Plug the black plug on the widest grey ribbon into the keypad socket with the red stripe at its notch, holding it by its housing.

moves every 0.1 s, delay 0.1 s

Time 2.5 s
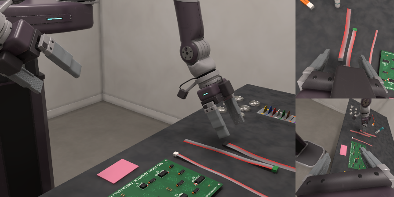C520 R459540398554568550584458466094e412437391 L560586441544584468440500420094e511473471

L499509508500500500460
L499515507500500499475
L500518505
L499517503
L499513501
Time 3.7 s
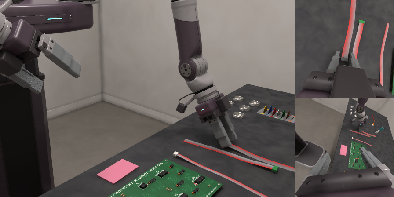C520 R459540398554568550584458466094e412437391 L560598444544584468440501420033e513484472

hold
L498499500
hold
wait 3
L498498500
hold
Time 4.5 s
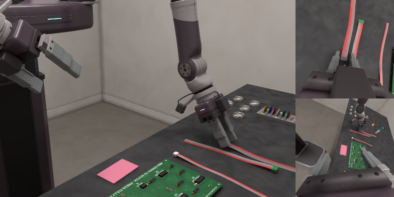C520 R459540398554568550584458466094e412437391 L560598444544584468440501420033e512484472

L499498501
L499498501
hold
hold
L499499500500500500467
hold
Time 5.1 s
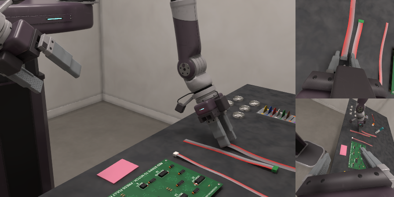C520 R459540398554568550584458466094e412437391 L559597444544584468440501420033e512483472

hold
hold
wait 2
L500488500
L500477498
L501466494
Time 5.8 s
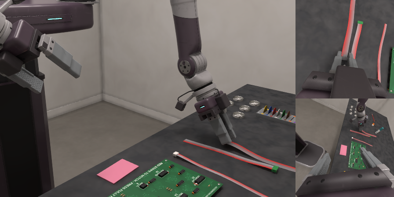C520 R459540398554568550584458466094e412437391 L560594444544584468440501420022e512482472

L501458488
L502453480500501500500
L501452474499502499500
L498455468
L494459463
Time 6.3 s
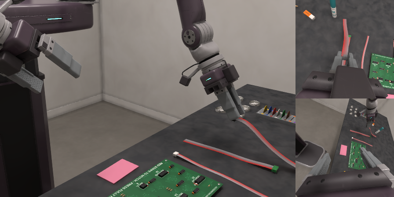C520 R459540398554568550584458466094e412437391 L561572434545583467439501421022e508463469

L486465460500501500500
L478471459499502500500
L468480461
L460489465499501500500
L455500472
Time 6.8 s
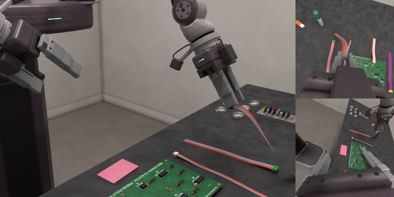C520 R459540398554568550584458466094e412437391 L550557414545582465438501422022e497452460

L452510478499502499500
L453520486
L454526493
L459531499499501500500
L463535502
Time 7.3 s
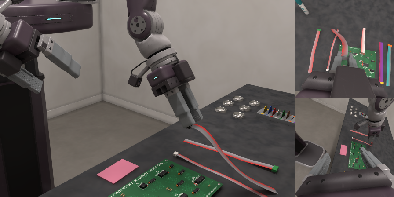C520 R459540398554568550584458466094e412437391 L526566404545582464437501423022e485454448

L471536504
L478533506500501500500
L485529506
L490526505
L494520503
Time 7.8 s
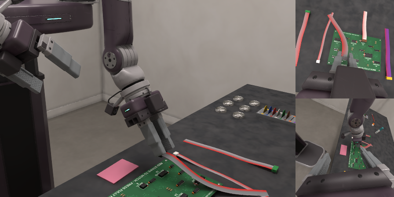C520 R459540397554568550584458466094e412437391 L513584406545582464436501424022e479469442

L497514503
L499507502
hold
hold
hold
hold
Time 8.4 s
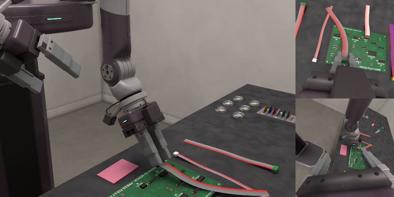C520 R459540398554568550584458466094e412437391 L512590406545582463435501424022e479475441

hold
L500499501
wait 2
L504502499501501501500
L508505498502501502500
L506505498
L503504499
hold
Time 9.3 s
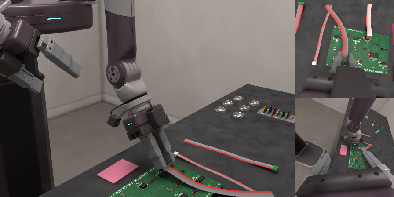C520 R459540398554568550584458466094e412437391 L515592405543583464435501424022e481477441

hold
hold
L499500502
L499502502
L499504501
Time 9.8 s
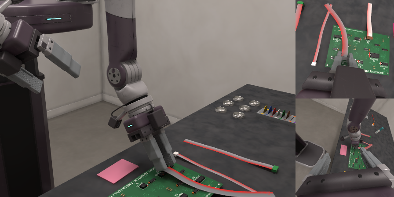C520 R459540398554568550584458466094e412437391 L515593406543583464435501424022e481477441

L499504501
L499502501
L500501501
L500500501
hold
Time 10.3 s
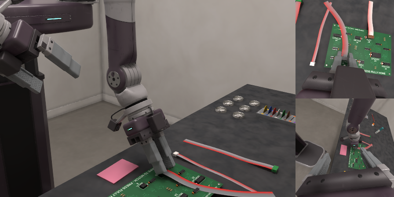C520 R459540398554568550584458466094e412437391 L515594405543583464435501424022e481479441

hold
L500502501
L500504501
L499506501
L500508501
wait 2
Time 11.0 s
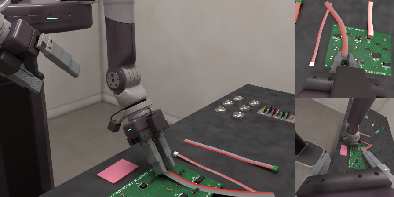C520 R459540398554568550584458466094e412437391 L515595405544582464435501424022e481480441

L500505501
L500502501
L500501501501500501500
L500499501
hold
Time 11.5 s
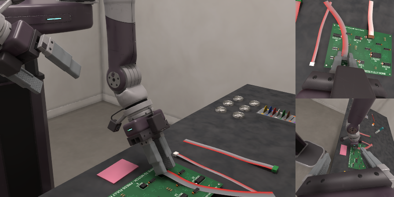C520 R459540397554568550584458466094e412437391 L515595405543583465435501424022e481480441

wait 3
L500498501
hold
L500497501
hold
hold
L500499501
hold
hold
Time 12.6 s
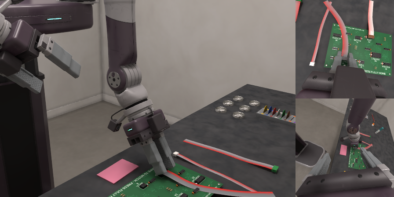C520 R459540398554568550584458466094e412437391 L515595405543583465435501424022e481479441

hold
hold
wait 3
L500499501500500500523
hold
L500498501
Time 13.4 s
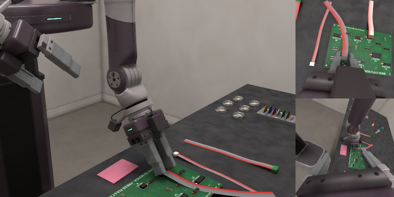C520 R459540398554568550584458466094e412437391 L515595405543583465435501424042e481479441

hold
hold
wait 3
L499497501
L499491502
L498482502
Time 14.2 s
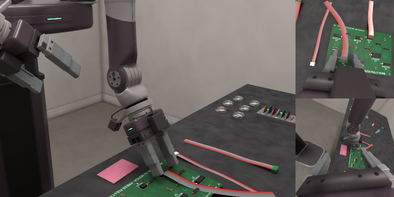C520 R459540398554568550584458466094e412437391 L515594405543583465435501424045e481479441

L497473503
L495468505
L493467506
L492467507
L492470508
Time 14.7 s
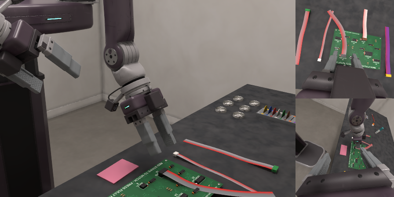C520 R459540398554568550584458466094e412437391 L513580407543583464435501424045e479465443

L492475508
L492479507
L494484506
L496490504
hold
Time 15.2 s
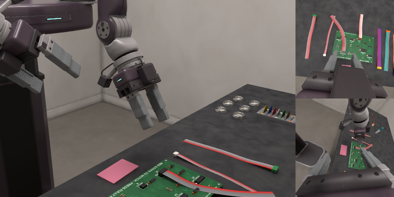C520 R459540398554568550584458466094e412437391 L509568411543583465435501424045e475452446

hold
hold
hold
hold
hold
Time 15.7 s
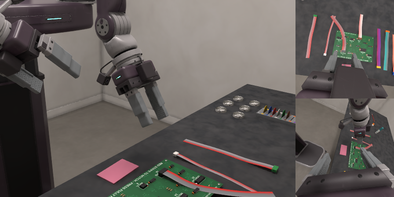C520 R459540398554568550584458466094e412437391 L508567411543583465435501424045e475452446

hold
hold
hold
hold
hold
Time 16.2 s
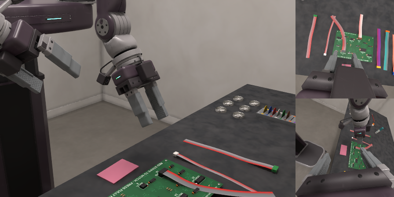C520 R459540398554568550584458466094e412437391 L508567411543583465435501424045e475452446

done
